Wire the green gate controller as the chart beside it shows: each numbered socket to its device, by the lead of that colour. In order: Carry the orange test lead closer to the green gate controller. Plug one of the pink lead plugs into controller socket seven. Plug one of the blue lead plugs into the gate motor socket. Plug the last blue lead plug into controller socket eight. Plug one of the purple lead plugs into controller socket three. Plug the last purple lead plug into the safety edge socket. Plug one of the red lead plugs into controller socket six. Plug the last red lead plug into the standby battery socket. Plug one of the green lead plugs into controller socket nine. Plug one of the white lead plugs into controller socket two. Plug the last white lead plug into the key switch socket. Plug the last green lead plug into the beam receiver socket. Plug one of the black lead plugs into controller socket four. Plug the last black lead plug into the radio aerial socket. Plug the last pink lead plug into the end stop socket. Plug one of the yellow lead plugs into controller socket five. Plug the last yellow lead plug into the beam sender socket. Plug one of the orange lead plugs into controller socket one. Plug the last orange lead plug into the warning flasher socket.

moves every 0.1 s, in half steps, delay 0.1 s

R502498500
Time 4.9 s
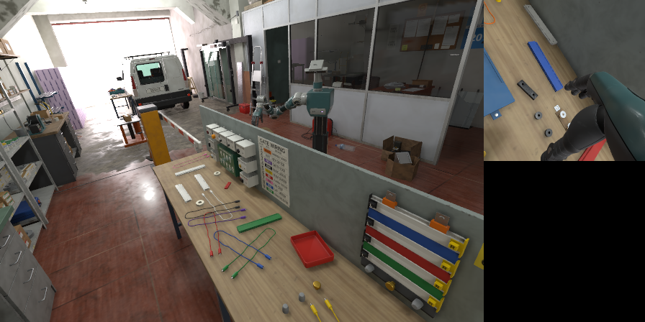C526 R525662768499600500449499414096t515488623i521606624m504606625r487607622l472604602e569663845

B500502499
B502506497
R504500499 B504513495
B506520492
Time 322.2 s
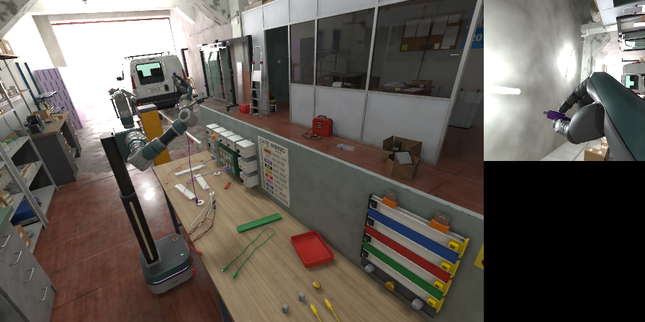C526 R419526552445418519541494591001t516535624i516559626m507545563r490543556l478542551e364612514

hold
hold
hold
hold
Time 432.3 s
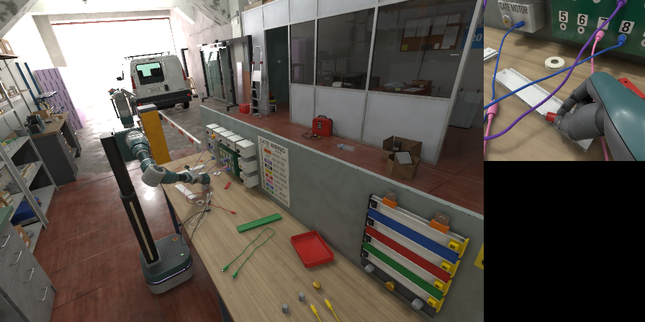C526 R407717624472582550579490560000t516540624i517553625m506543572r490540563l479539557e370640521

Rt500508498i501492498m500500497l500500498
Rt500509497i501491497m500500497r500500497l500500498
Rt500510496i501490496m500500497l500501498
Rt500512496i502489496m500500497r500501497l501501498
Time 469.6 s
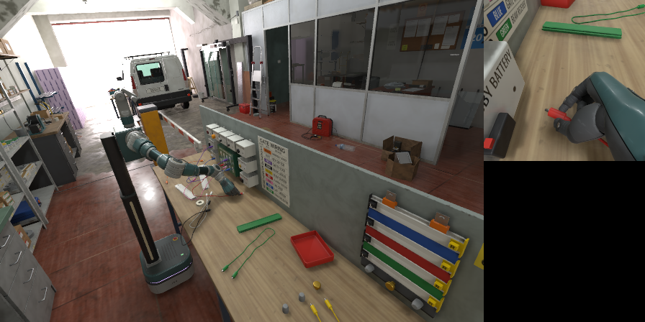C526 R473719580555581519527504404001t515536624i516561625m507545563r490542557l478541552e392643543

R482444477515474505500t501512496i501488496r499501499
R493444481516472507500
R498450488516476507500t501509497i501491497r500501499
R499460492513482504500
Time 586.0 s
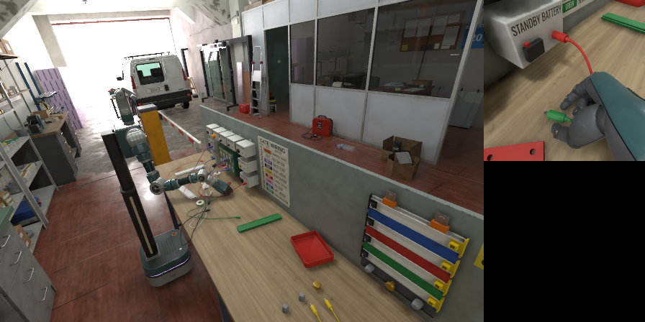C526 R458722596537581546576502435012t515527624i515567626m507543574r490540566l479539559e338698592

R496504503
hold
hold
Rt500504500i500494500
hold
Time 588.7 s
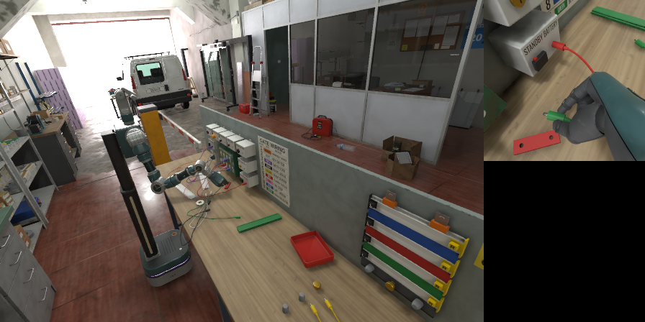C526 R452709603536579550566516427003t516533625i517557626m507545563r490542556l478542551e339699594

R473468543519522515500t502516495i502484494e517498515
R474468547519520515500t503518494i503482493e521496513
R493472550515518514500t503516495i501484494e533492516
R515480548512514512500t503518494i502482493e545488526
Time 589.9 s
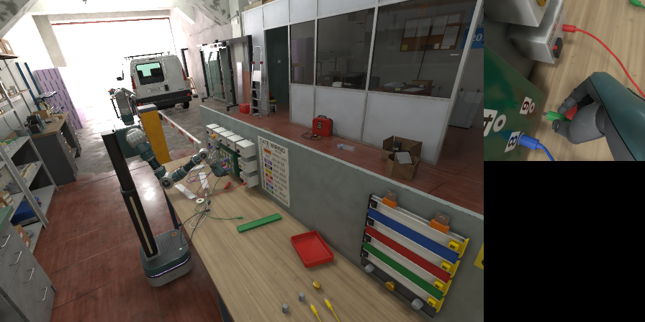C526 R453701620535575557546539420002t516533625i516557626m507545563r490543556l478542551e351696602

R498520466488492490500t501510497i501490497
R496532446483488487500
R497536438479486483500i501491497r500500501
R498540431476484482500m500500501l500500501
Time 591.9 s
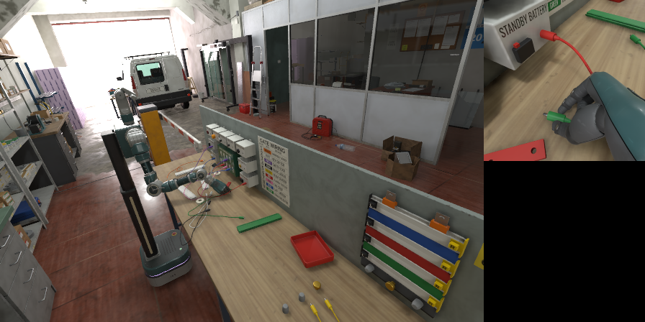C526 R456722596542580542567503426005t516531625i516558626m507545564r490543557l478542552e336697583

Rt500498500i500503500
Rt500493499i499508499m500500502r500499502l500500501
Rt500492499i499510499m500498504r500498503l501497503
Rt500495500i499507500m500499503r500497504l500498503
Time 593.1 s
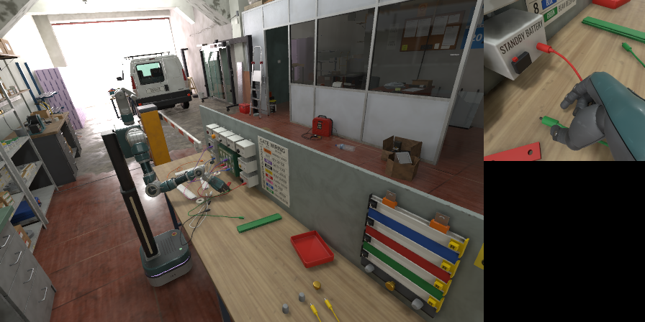C526 R453714593542580542567503426016t516524624i515569626m506543573r490540566l479539558e335696580

R478474480
R483480487
R491488494498500502500
hold
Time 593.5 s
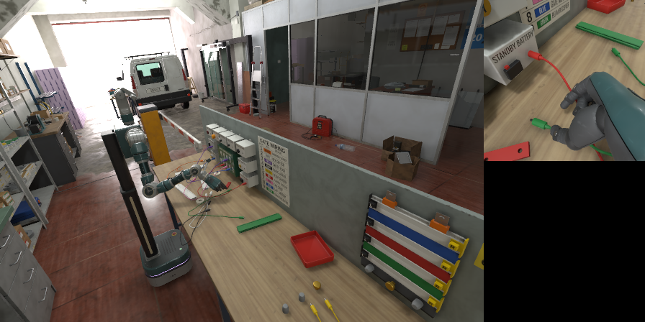C526 R449709589542580542567503426017t516524624i515569626m506543574r490541566l479539559e332695577

hold
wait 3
R498500500
hold
hold
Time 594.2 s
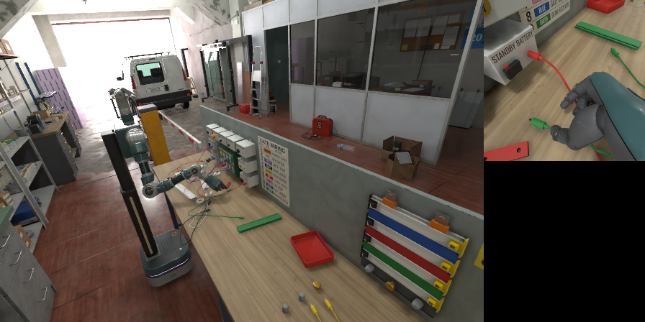C526 R449709589542581541567503426017t516524624i515569626m506543574r490541566l479539559e333695576

R498498502
hold
Rt500501500i500498499
R507514515502504498500t500503500i500496499
R520534535502510498500t499500500i500499500
R526552544500512498500t500502500i500498500e517512550
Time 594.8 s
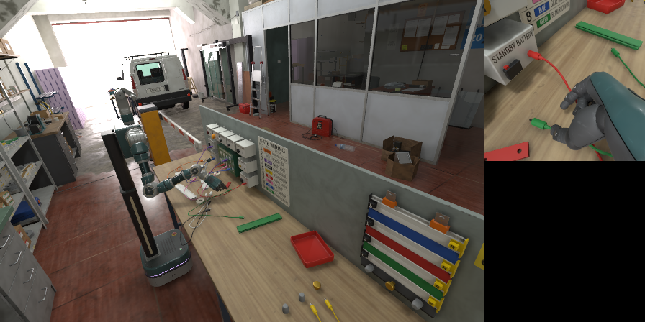C526 R450710589542581541566503425015t516525624i515567625m506543574r490541566l479539559e333696578

R523560539500510498500t500508498i501492498m500500498r500500498l500500499
R512546522t500501500i500499500m500500501r499500500l500500501
R503520508m500500501
Ri499504501r500500501
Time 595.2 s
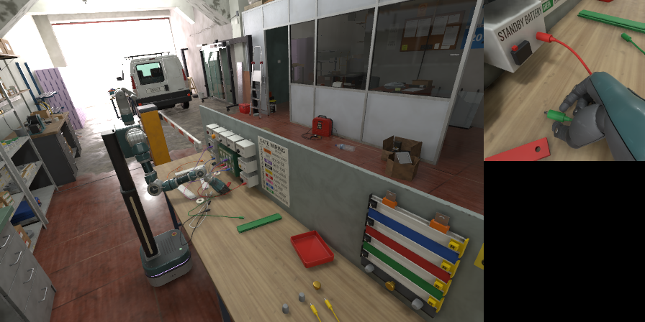C526 R455721597546580538561503421007t515530623i516562624m506543573r490540565l478539559e335698587

hold
hold
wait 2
R498500500
hold
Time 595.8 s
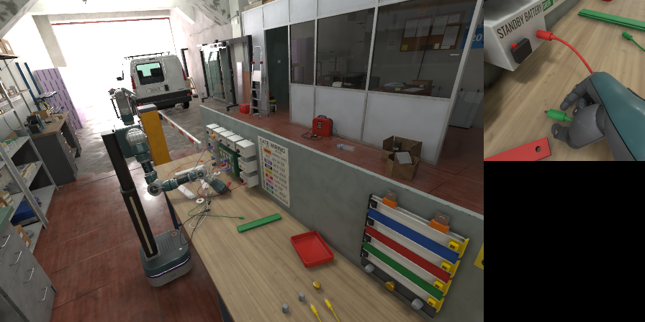C526 R455722597546580538561503421013t515527624i515566625m506543574r490541566l478539560e335698587

R496502501
R496502503
R496504503
hold
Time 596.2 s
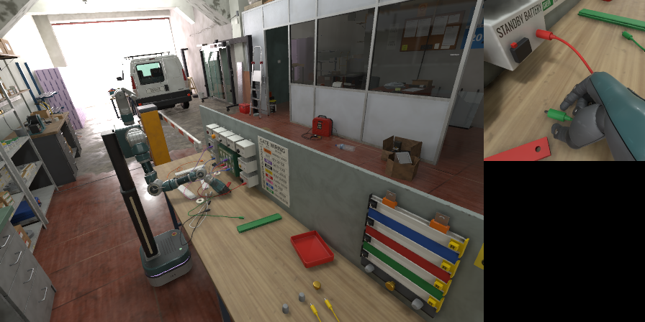C526 R455722597546580538561503421013t515527624i515566625m506543574r490541566l478539560e335698587

R498506500
Rt500504500i500497500
R496504503t500505500i500496500
R496504503t500505500i500496500
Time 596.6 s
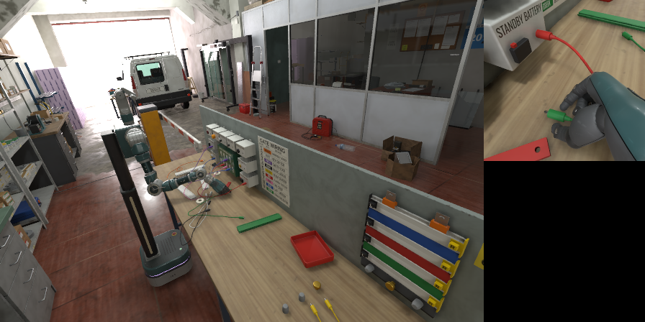C526 R455722597546580538561502421010t515529624i516565625m506544574r490541566l478539560e335698587

Rt500504500i500495500
Rt500504500i500495500
Rt500504500i500494500
R496504503t500504500i501493500
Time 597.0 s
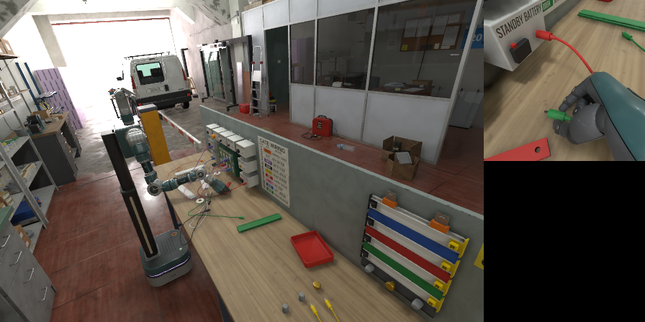C526 R455722597546580538561502421004t515534624i516562626m506544574r490541566l478539560e335698587

R496504503t500504499i501494498l501500499
Rt500510497i501488496m500500498r500500498l501500498
R496504503500500502500t501515496i502484495m500500497r500500497l501500497
R496502503m500500497r500500497
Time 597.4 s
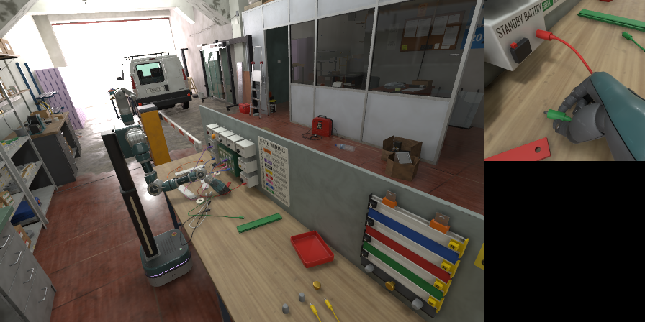C526 R455722597546580538561503421002t515534625i516559626m506544573r490540565l479539559e335698587

Rm500500497r500500497l501500497
Rm500500497r500500497
Rm500500497r500500497l500500498
Rm500500497r500500497l500500498
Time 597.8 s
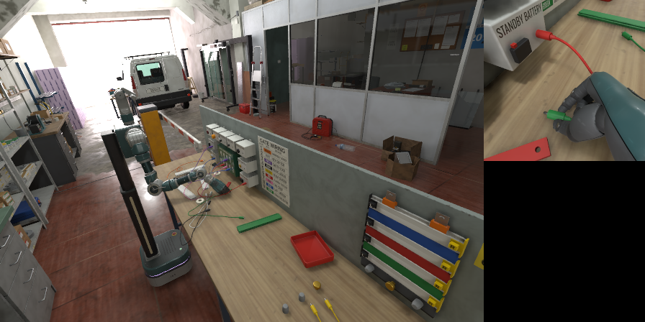C526 R455722597546580538561503421001t515535625i516559627m506544569r490540561l479539555e335698587

R496494501500500500500t502517494i503482493m500500497l500500498
R494478499t503522492i504478491m500500497r500501497l500501498
R491460504502502502500t502519493i503481492m500500497l500501498
R482444515509504506500t501512496i498488495m500500497
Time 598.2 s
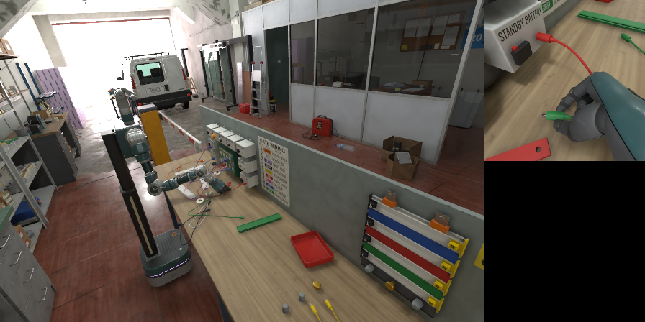C526 R455720597546580538561503421000t514536625i523557626m506544566r490541558l479540553e335698587

R477440531516506511500t506510497m500501498r499501498l500501499
R475444543521508515500t508512497i499489496m500501498l500501499
R475452551524510518500t507515496i501487496r499501499
R473456556526510518500t504518494i502485495r500502499e531498535
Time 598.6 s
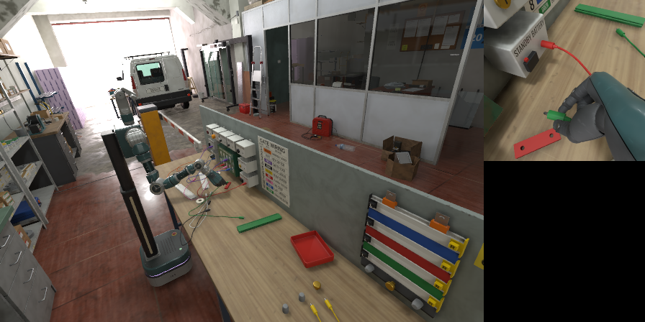C526 R450708603541579546556518419003t515534625i516558626m507545563r490542556l478541551e338698591

R480460556524510518500t502519493i503482493
R500468557521508515500t502520493i504479492e546490528
R522478553516506511500e551486523
R531492539t501514496i502485495
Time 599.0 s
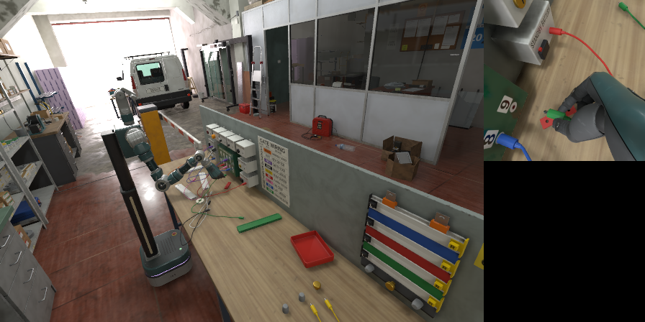C526 R448701616536575556547537420001t516535625i517559626m507545562r490543556l478541551e345698599

R529500523t501511497i500488496
R514502512
hold
R496498501
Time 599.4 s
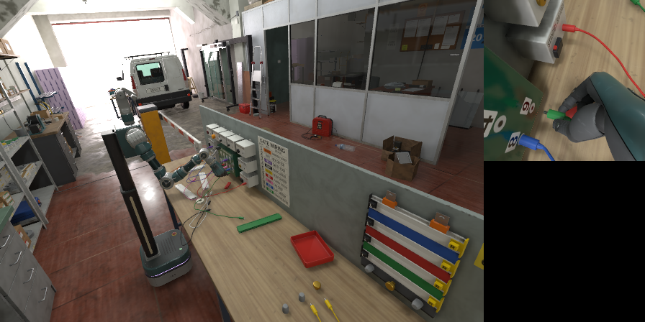C526 R454701620535575557546539420002t516534625i516559626m507545562r490543556l478541551e351695602

hold
R500498502
R507498507498506502500i502489496
R512496510497508505500
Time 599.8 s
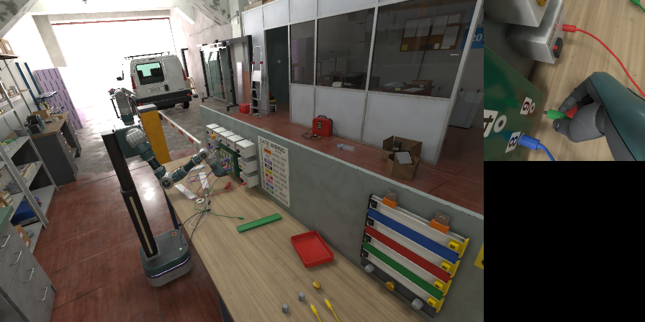C526 R454701620535575557545539420002t516534625i516559626m507545562r490543556l478541551e352695602

R512496512497506505500t501511497
R510496510
R507498507
R505498505
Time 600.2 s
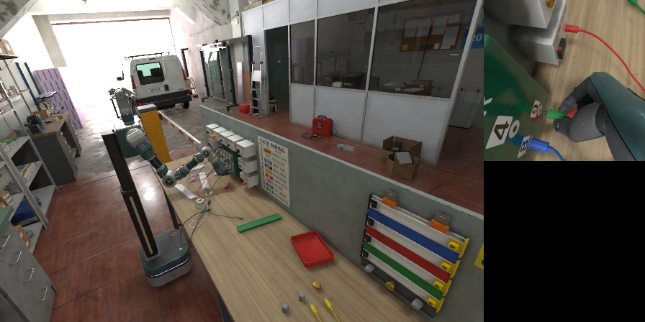C526 R457701622535577554541539418002t515534625i516559626m507545562r490543556l478541551e355694605

R505498505
R505498505
R503498504
hold
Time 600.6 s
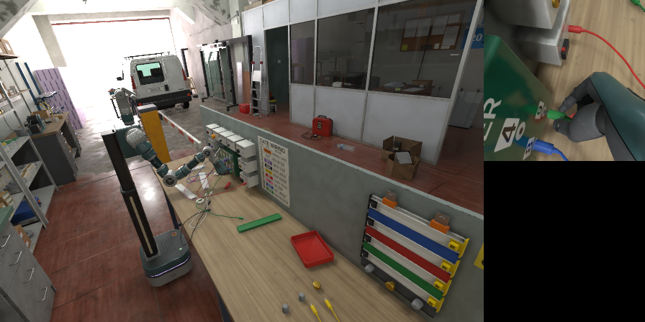C526 R458701623535577554541539418002t515534625i516559626m507545562r490543556l478541551e357693605

R500498502t502512496i501488496m500500501
Rt502513496
R501498504t503512496
Rt503514496i502486496
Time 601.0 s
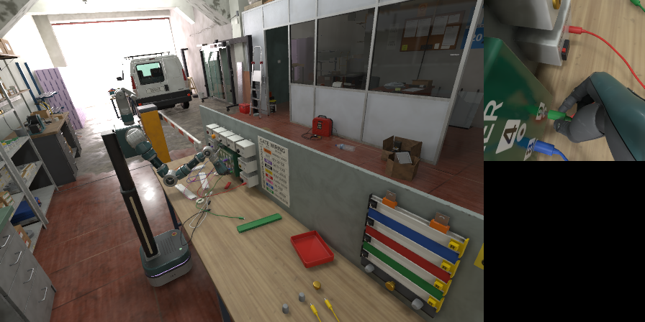C526 R459700623535577554541539418002t514535625i516559626m507545563r490543556l478541551e357693605

R501500504t504516495i503484495
Rt503517494i503482494m500500499
Rt504519493i504480492
Rt504520493i503479492
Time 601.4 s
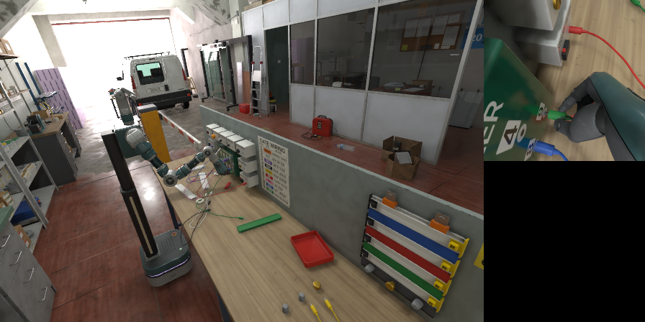C526 R459700623535577554541539418001t514536625i516560626m507545563r490543556l478541551e357693605

R501500504504502499500t505521493i504477491
R501500506513504504500t505521492
R503502508519506507500
R503500508515504503500
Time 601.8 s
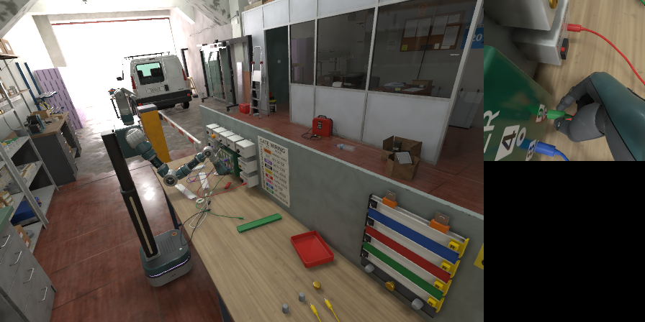C526 R459701623535574557538544419000t515537624i521560627m507545562r490543556l478541551e358693606

hold
R500496510t506519493i498476490
hold
hold
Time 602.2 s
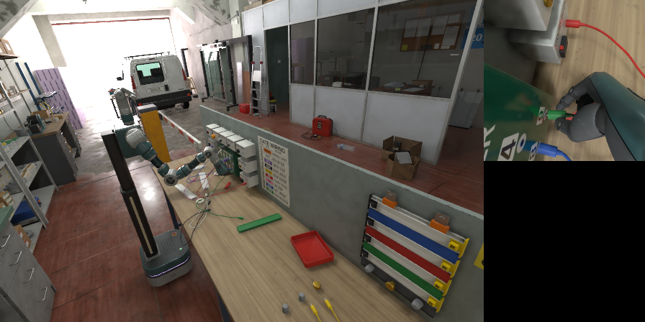C526 R460701623535572560537548420000t513537624i519560627m507545562r490543556l478541551e358692607

Rt508519492
hold
R499498506500502500500t508521492e503498493
R497500509500508498500e500500486
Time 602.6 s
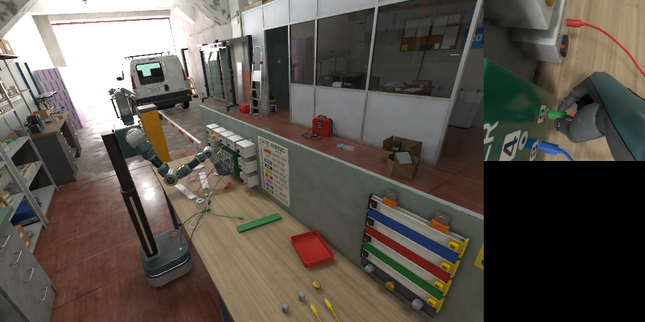C526 R459701623535572560537548420001t514536624i517560627m507545562r490543556l478541551e358692608

R496500509502516498500e498502486
R498500511502522498500e497502496
R500498512502520498500e500500500
R502498512502512498500e502498500
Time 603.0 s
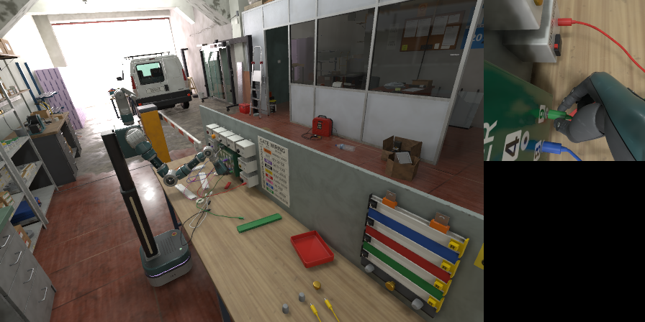C526 R459701624543572555527548417001t515536624i517560627m507545562r490543556l478541551e358693606

hold
R505500507
hold
hold
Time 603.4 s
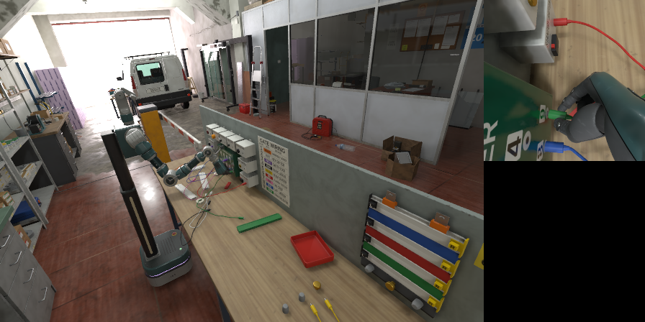C526 R459701624545571554524549416001t514537624i517560627m507545562r490543556l478541551e358693605

hold
R503500506t505513496i501485495
R501500506t501502499i500497499
Rt500499500i500501500
R499500504500498500500t501499500i501501500
R494502499496490499500t500498500i500501500
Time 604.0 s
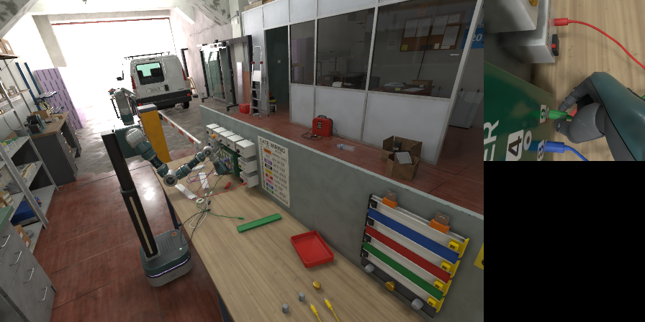C526 R459701625545571554525549416003t514535624i516562627m507545562r490543556l478541551e358693605

R489502494491482497500t500497500i500501500
R486504490489478498500t500493500i499505499m500499503r500498502l500499502
R486502490489476498500t501495500i499504499m500499506r500499504l500499503
R486504492490476500500i499502499r500498507l501497504
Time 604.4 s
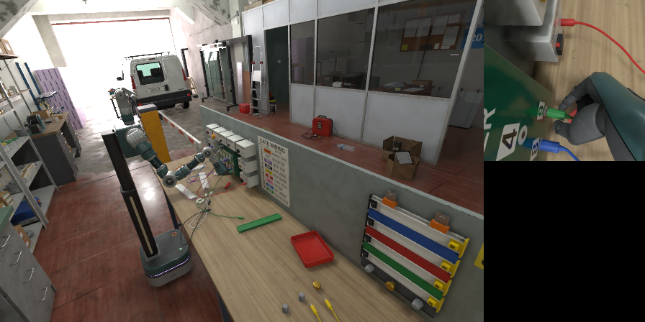C526 R458702624540573555534544417007t514532624i516564627m507544563r490543556l478541551e356693602

R489504494490478500500m500500506l501499505
R490514500494486499500i499499500r500500504
R491522506m500501504r500500502l500500503
R493516507m500500502r500500502
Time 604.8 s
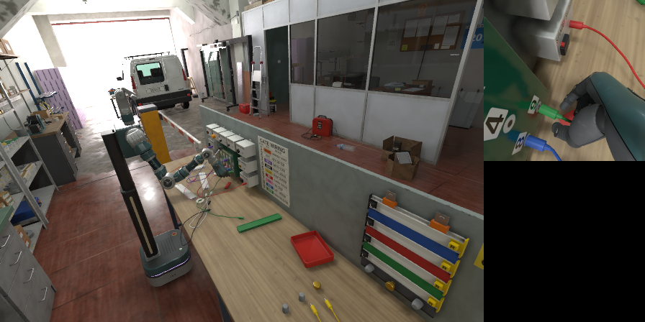C526 R456704623532577556546539420011t515529624i515566626m507544570r490541563l479539557e355693597

Rm499500502l500500502
R496500501m499500502r500499501
Rr500499501
hold
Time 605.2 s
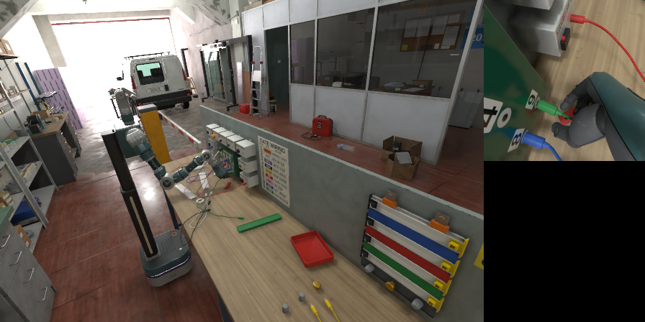C526 R455706623532577556546539420011t515529624i515566626m506544573r490541565l478539559e354694597

Rm500500501
Rt500504500i501493499
hold
Rt500504500i501494500
Rt500504500i500496500
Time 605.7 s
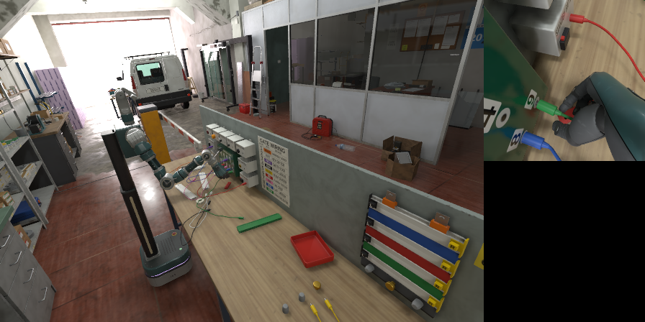C526 R455706623532577556546539420005t515532624i516560625m506544574r490540566l478539560e353694597

Rt500504500i500496500
Rt500504500i501495500
Rt500504500i501495500
Rt500504500i501495500
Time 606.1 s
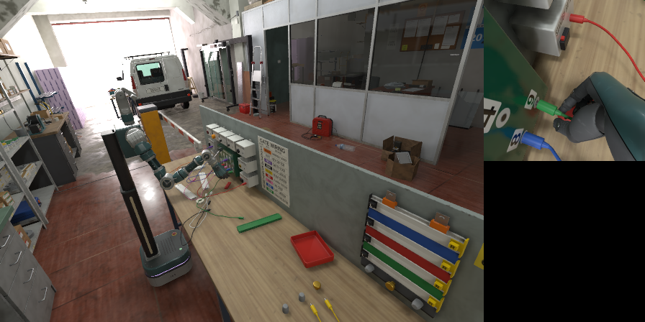C526 R455706623532577556546539420000t515536624i516555626m506544574r490540566l478539560e353694597

Rt500504500i500496500
Rt500504500
R498496498t500502499i500496499
R495492495t500508497i501491497m500500498r500500499l501500499
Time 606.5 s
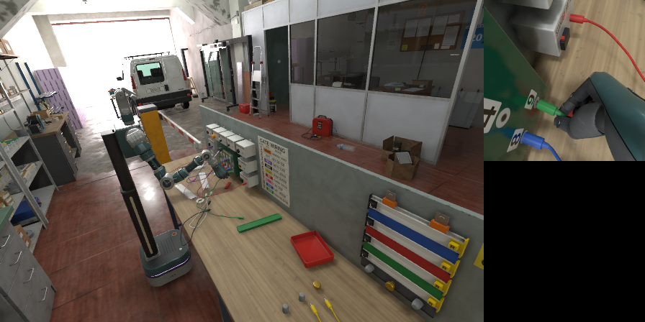C526 R455706623532577556546539420000t515539625i517552626m506544574r490540566l478539560e353694597

R495488495498498500500t501515495i503485494m500500497r500500497l501500497
R499490496t502519493i504482492m500500497
R504492501500500500500m500500497r500500497l501500497
R507496503t502514495i501485494m500500497r500500497l501500498
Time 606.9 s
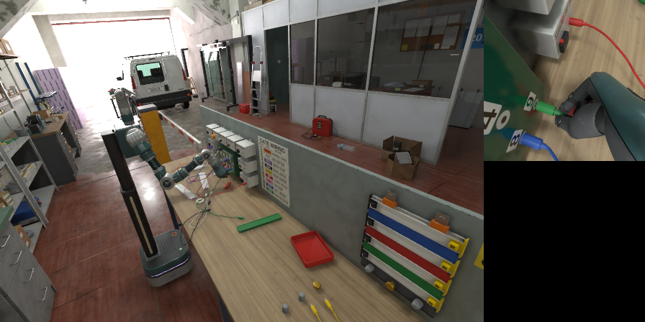C526 R455704622531577555547538420000t514541624i517550625m506544571r490540563l479539557e354694596

R505498507t502512496i502488495m500500497l500500498
R505500507t502507498i501492497m500500497r500500497l500500498
R505500507t503509497i502491496m500500497l500500498
R507498507t503511497i502489496m500500497r500501497l500501498
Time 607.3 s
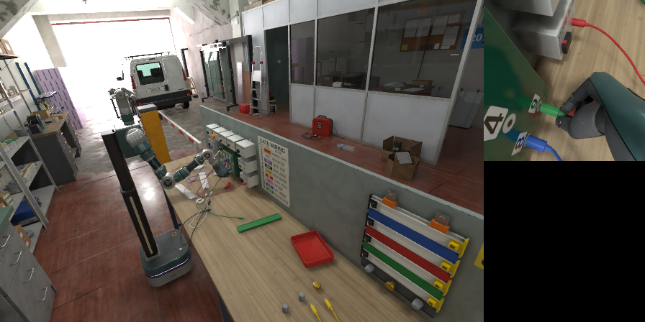C526 R457705623531577555546539420000t514541624i517551625m506544567r490540560l479539554e355693597

R505498507t502513496i502487495m500500497l500501498
R505500507t503514495i502485494m501500497
Rt504516494i503483493m500501498r499501499l500501499
Rt504517493i503481492l500501499
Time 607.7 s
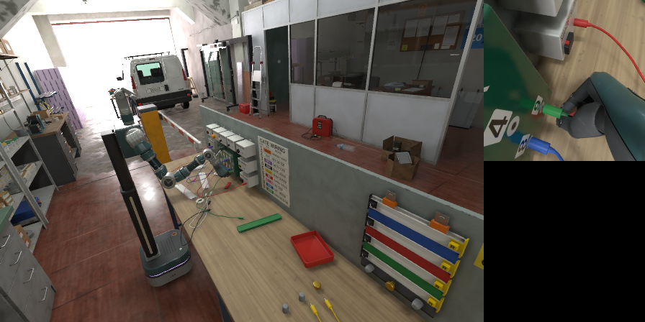C526 R458705623531577555546539420000t512542624i517551625m506544564r490541557l479540552e356693598

Rm500501499r500501499
Rr500501499l500501499
Rr500502499
R504496511
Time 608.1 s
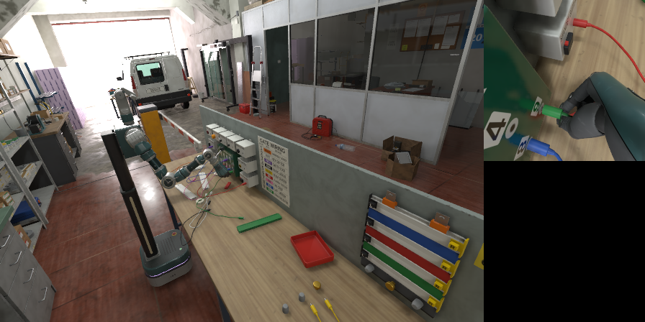C526 R458705623531577555546539420000t512543623i519550626m506545563r490542556l478542551e356693598

R507494519
R508494521502498498500
R508498521
R507498517
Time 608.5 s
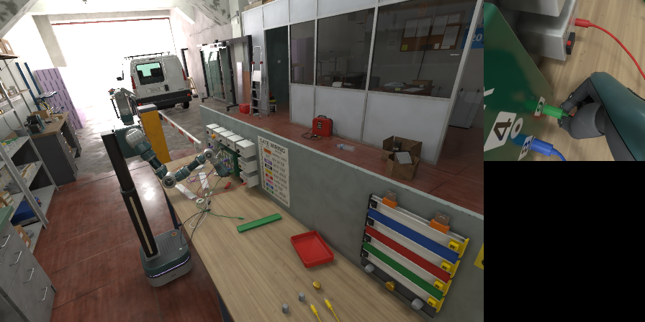C526 R459705624532577555546539420000t511543623i519551626m506545562r490543556l478542551e357692599

hold
R505496515
hold
hold
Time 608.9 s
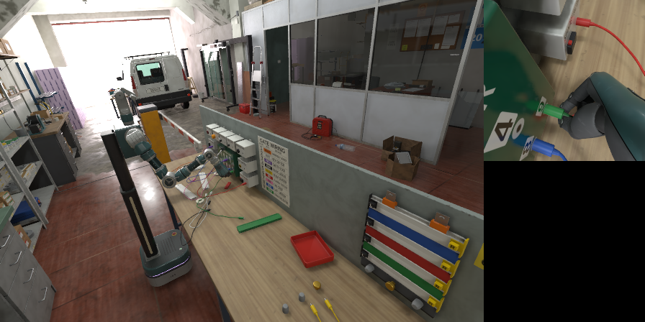C526 R459705624532577555546539420000t511544623i519551626m506545562r490543556l478542551e357692599

R500494514t506511496i501484493m500500501r500500501l500500501
R498494513t505500499i499495497m500499505r500499502l501498502
R498496511t505487502i499511500m500498510r500498505l501499505
R497494509t505482502i499516500m500500508r500498508l500498504
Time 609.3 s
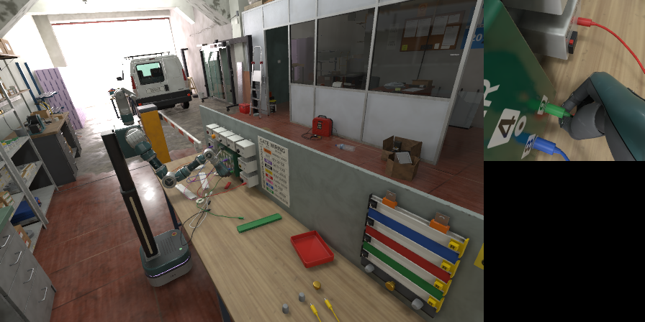C526 R459705625532577556546539420000t510543622i517552625m506544566r490542557l478541552e357693599

R494482501i498517500m500500503l500499503e508496490
R489468494i498509500m500500503r500499505l500500502
R479458487i499502500m500500502r500500502l500500502
R469452483
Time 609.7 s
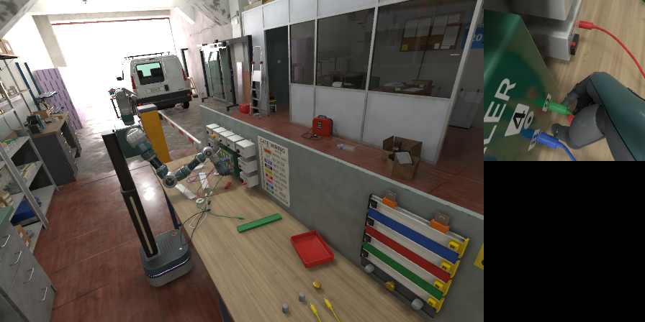C526 R458701626531577556547539421015t515527624i515569625m507544573r490540565l478540557e358692599

R460452479m500500501l500500502
R455456478i500498500
R462466480l501500501
R473476487
